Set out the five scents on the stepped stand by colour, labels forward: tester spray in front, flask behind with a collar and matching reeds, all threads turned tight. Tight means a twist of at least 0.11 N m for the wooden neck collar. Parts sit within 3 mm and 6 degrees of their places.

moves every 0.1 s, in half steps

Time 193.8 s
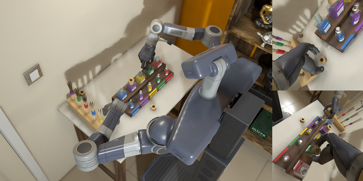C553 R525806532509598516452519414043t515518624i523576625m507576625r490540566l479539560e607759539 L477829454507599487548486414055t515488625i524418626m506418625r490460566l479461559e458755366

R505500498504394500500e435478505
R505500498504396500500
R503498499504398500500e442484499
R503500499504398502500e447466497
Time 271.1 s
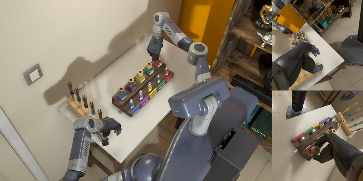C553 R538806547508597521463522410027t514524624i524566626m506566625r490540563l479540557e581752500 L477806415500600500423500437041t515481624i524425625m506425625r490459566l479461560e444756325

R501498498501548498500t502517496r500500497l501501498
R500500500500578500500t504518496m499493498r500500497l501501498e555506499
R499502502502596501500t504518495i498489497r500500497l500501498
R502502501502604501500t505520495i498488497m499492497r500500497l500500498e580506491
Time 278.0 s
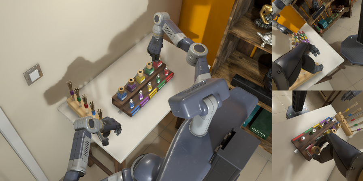C553 R538806547508598520465522409027t516525624i524567626m506567626r490540563l479539558e580753500 L477806415500600500423500437041t515481624i524425625m506425625r490459566l479461560e444756325

R501498498502512501500t501519495i498489497m500490496r500500497
R499500497502530501500t501520495r500500497l500500498
R501500498500556500500i499489497r500500497l500500498e539502501
R500502500500584500500t502521494r500500497l500501498
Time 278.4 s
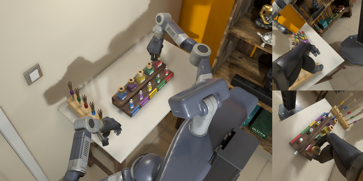C553 R538806547513597518444522420027t515525624i524566625m507567625r490540560l479540555e586754500 L477806415500600500423500437041t515481624i524425625m506425625r490459566l479461560e444756325

R499502502500600500500t503522494i499489497m499489496l500501498e576512491
R499502502502606501500i498489497r500501498l500501498
R501502503502606501500l500501498e574502486
R503502503500606500500r499501498
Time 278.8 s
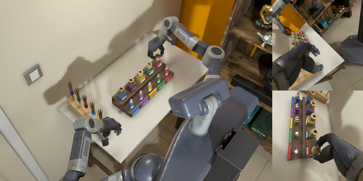C553 R537806547522597504404523483027t514525624i524565625m506567625r491541558l479541552e603755497 L477806415500600500423500437041t515481624i524425625m506425625r490459566l479461560e444756325

R504502502500606500500e552484485
R506502501500604500500
R506502501500602500500t504522494r500502499l500501499
R506502501501602498500e509460495
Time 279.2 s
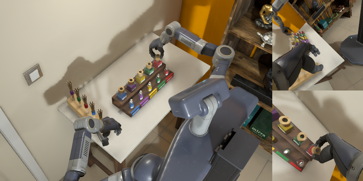C553 R538807547518598487421522557026t514525624i524565625m506567625r490542556l478542551e613751494 L477806415500600500423500437041t515481624i524425625m506425625r490459566l479461560e444756325

R507502499501602498500
R508502497501602498500e481458503
R506502496499602497500
R506502496499604497500e454468511
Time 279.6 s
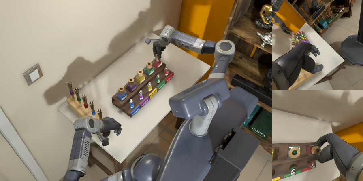C553 R538806547503597478483522596027t515525624i524566626m506567625r490543556l478542551e610742494 L477806415500600500423500437041t515481624i524425625m506425625r490459566l479461560e444756325

R506502496501608498500
R507502494501608498500e439490515
R505502493498608499500e435496514
R503502493498608499500e431506514
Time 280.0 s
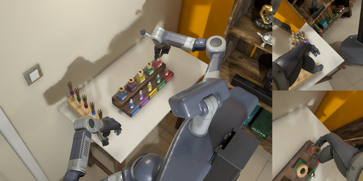C553 R538807547485597483559523578027t515525624i524566626m506567625r490543556l478542551e599738497 L477806415500600500423500437041t515481624i524425625m506425625r490459566l479461560e444756325

R501502492499606497500e432518512
R502502490499604497500e433520510
R500500489498590499500e443516506
R499500491498566499500
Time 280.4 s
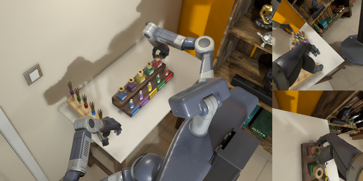C553 R538807547478597498596522516027t516525624i524566626m506566625r490543556l478542551e586741499 L477806415500600500423500437041t515481624i524425625m506425625r490459566l479461560e444756325

R499502493498540499500
R498500495498518499500
R498500495
hold
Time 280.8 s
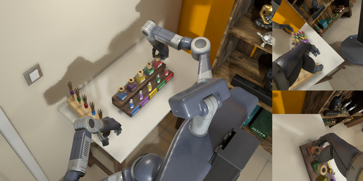C553 R538807547478598502598522497027t516524624i524566625m506567625r490543556l478542551e583743499 L477806415500600500423500437041t515481624i524425625m506425625r490459566l479461560e444756325

hold
R500502496t501513497i499494498m500494498
Rt500501500i500499500m500499500
Rt500499500i500501500m500501500
R500498496497496501500t500498500i500503500m500503500
R499498497497482501500t500497500i500504500m500504500
R499498497500462500500t500494500i500509500m500508500r500499502l500499501
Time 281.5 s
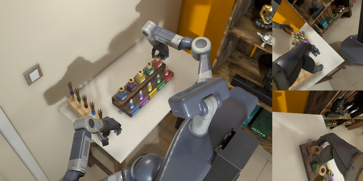C553 R538807547478597498597522507034t516521625i524570626m506570625r490543556l478542551e584743499 L477806415500600500423500437041t515481624i524425625m506425625r490459566l479461560e444756325

R500498500500434500500t500496500i499508500m500506500r500498504l500499503e528482497
R501496503500410500500r500499503l500499504
R501496503500398500500t499500500i500501500r500499506l501498506
R498498499500394500500i500499500r500499505e556492491
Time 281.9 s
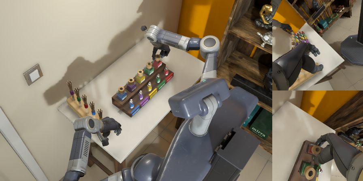C553 R538807547484597484570523568043t515518625i524577626m506575625r490541561l478540556e593740498 L477806415500600500423500437041t515481624i524425625m506425625r490459566l479461560e444756325

R498498499500394500500r500500504l500499502
R498498499500394500500r500500502l500500502e555502489
R498498499500394500500r500500502
R496498498500396500500e546520489
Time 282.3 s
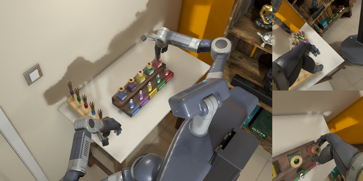C553 R538807547499597478509522597043t515518625i523576626m506576625r490541565l478540559e606740495 L477806415500600500423500437041t515481624i524425625m506425625r490459566l479461560e444756325

R497500497499396502500
R499500497500398500500r500500501e526534496
R499498497500400500500
R498498495500398500500
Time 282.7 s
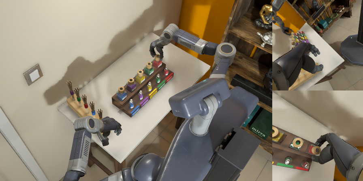C553 R538807547516597484431523568043t515518625i523576626m506576625r490540566l478540559e613747494 L477806415500600500423500437041t515481624i524425625m506425625r490459566l479461560e444756325

R500500496500398500500e488542508
R500500496500398500500l501499501
R501498494500396500500e456518516
R501498494500394500500
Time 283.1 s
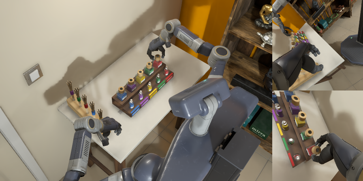C553 R538807547523597500403523499043t515518625i523576626m506576625r490540566l479539560e607754496 L477806415500600500423500437041t515481624i524425625m506425625r490459566l479461560e444756325

R500496496502392501500
R502498494502392501500e423496517
R502500494500394500500
R502498494501398498500
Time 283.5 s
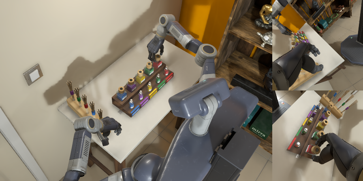C553 R538807547515598516434522428043t515518625i523576626m506576625r490540566l479539560e592755499 L477806415500600500423500437041t515481624i524425625m506425625r490459566l479461560e444756325

R502498494501416498500
R503496497500442500500
R503498497500468500500
hold
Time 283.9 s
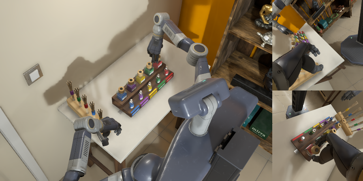C553 R537807547508598521465522409043t515518625i523576626m506576625r490540566l479539560e581753500 L477806415500600500423500437041t515481624i524425625m506425625r490459566l479461560e444756325

hold
Rt500502500i500497500m500498500
Rt500506500i500494500m500495500
Ri500494500m500495500
Rt500505500i500494500m500495500
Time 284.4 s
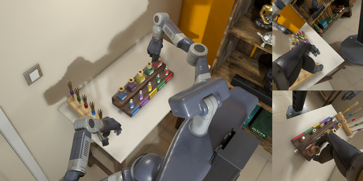C553 R538807547508597521465522409034t515522625i523571626m506571625r490540566l479539560e581753500 L477806415500600500423500437041t515481624i524425625m506425625r490459566l479461560e444756325

Rt500505500i500494500m500495500
Rt500502500i500498500m500495500
Rt500500499m500495500
Rt500504499i500496499m500499499
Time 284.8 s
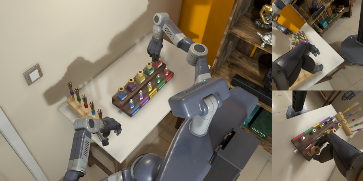C553 R538807547508597521465522409030t515523625i524569626m506567626r490540566l479539560e581753500 L477806415500600500423500437041t515481624i524425625m506425625r490459566l479461560e444756325

Rt501513497i499492498m500496498r500500498l500501498
Rt502519495i499490497m500494497r500500497l501500497
Rl501500497
R501498498500512500500i499490498m500493498r500500497l501500497
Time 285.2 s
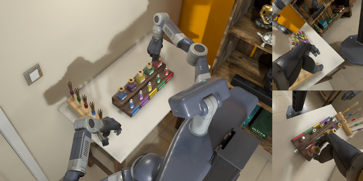C553 R538807547508597521465522409027t515526624i524568626m506566625r490540564l479539557e581753500 L477806415500600500423500437041t515481624i524425625m506425625r490459566l479461560e444756325

R501498498502530501500t502517496r500500497e519498502 Le499504502
R501500498502556501500t502517496i498489497r500500497l500500498
R500502500500584500500t503519495i498488497m500492497r500500497l500500498
R501502503500600500500t503521494m500491496l500500498e573514492
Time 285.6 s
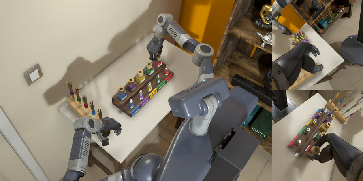C553 R537807547516597516431522431026t514525624i524567626m506566625r490540560l479539555e590755499 L477806415500600500423500437041t515481624i524425625m506425625r490459566l479461560e444756325

R501502503502606501500t504523493i498488496r500501497l500501498
R502502501502608501500l500501498e575502487
R504502502500608500500
R504500500500606500500t505523494i498488497r499501498l500501499e555482484
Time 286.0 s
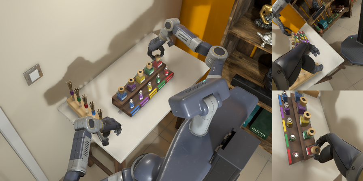C553 R538807548522597499403522503026t513526624i524567625m507567625r491541558l479540552e606755496 L477806415500600500423500437041t515481624i524425625m506425625r490459566l479461560e444756325

R504500500501602498500
R505502498501600498500
R505502498500600500500e511460494
R505502498500598500500t505522493i498486496m499489496r500502499l500501499
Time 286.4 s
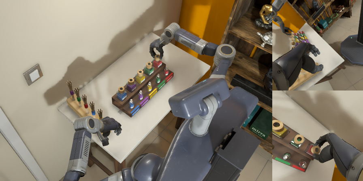C553 R538807548515597484432522570026t514526624i524568626m507567625r490542556l478541552e613748494 L477806415500600500423500437041t515481624i524425625m506425625r490459566l479461560e444756325

R505502498501600498500
R504502495501602498500e466460507
R504502495499604497500
R504502495499606497500e444482515
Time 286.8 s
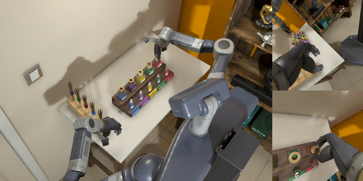C553 R538807547499597478501522597026t515526624i524568626m506567625r490543556l478542551e608740495 L477806415500600500423500437041t515481624i524425625m506425625r490459566l479461560e444756325

R502502494500608500500
R503504493500608500500
R503504493498606499500
R501502494498606499500e429514513
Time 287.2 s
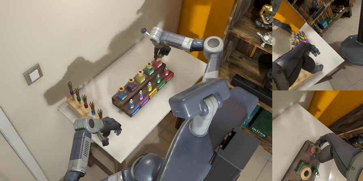C553 R539807547483597486572522566026t514526624i524567626m506566625r490543556l478542551e596741498 L477806415500600500423500437041t515481624i524425625m506425625r490459566l479461560e444756325

R499502493498606499500
R499502493498594499500
R499502493498568499500t510522494i498488497m500490497
R499502493497542501500e471506501
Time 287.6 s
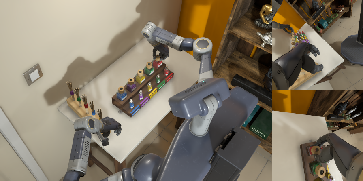C553 R538808547478598499597522507024t509527624i525566625m506566625r490543556l478542551e585744499 L477806415500600500423500437041t515481624i524425625m506425625r490459566l479461560e444756325

R500500496497520501500t514522494
R499500497
R499500497499502502500
Rt513522493i496487496
